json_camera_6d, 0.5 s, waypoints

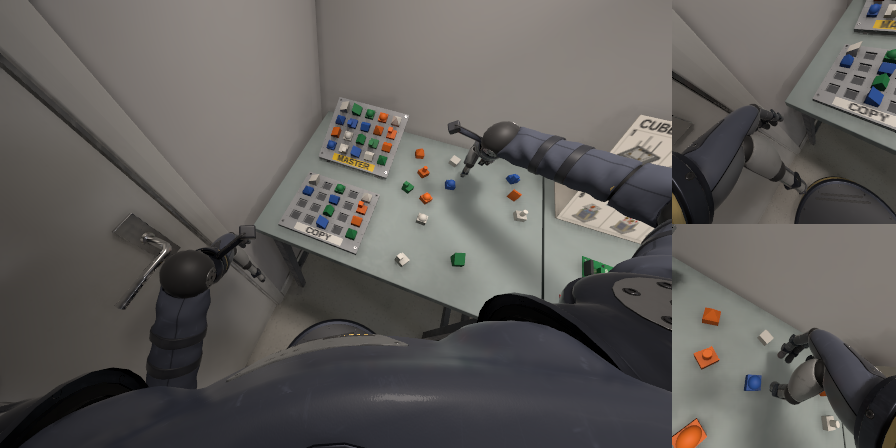R 402 -174 743, 0 48 88, 54 -74 40, 39, tips 15 20 125, 24 74 125, 6 74 125, -10 40 66, -21 39 60. L -204 85 591, 33 45 83, 52 65 -55, 96, tips 15 12 123, 21 -106 124, 4 -106 125, -13 -107 122, -28 -104 102. Base. Camera 652, 0 -48 -88
{"right": {"position": [0.402, -0.174, 0.743], "rotation": [-0.840, -0.476, 0.259, 0.542, -0.736, 0.405], "gripper": 0.039, "thumb": [0.015, 0.020, 0.125], "index": [0.024, 0.074, 0.125], "middle": [0.006, 0.074, 0.125], "ring": [-0.010, 0.040, 0.066], "little": [-0.021, 0.039, 0.060]}, "left": {"position": [-0.204, 0.085, 0.591], "rotation": [0.790, -0.612, 0.017, 0.518, 0.653, -0.552], "gripper": 0.096, "thumb": [0.015, 0.012, 0.123], "index": [0.021, -0.106, 0.124], "middle": [0.004, -0.106, 0.125], "ring": [-0.013, -0.107, 0.122], "little": [-0.028, -0.104, 0.102]}, "base": [0.000, 0.000, 0.000]}

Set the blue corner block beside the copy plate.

{"right": {"position": [0.570, -0.183, 0.754], "rotation": [-0.383, -0.810, 0.445, 0.924, -0.337, 0.182], "gripper": 0.039, "thumb": [0.015, 0.020, 0.125], "index": [0.024, 0.074, 0.125], "middle": [0.006, 0.074, 0.125], "ring": [-0.010, 0.040, 0.066], "little": [-0.021, 0.039, 0.060]}, "left": {"position": [-0.204, 0.085, 0.591], "rotation": [0.790, -0.612, 0.017, 0.518, 0.653, -0.553], "gripper": 0.096, "thumb": [0.015, 0.012, 0.123], "index": [0.021, -0.106, 0.124], "middle": [0.004, -0.106, 0.125], "ring": [-0.013, -0.107, 0.122], "little": [-0.028, -0.104, 0.102]}, "base": [0.000, 0.000, 0.000]}
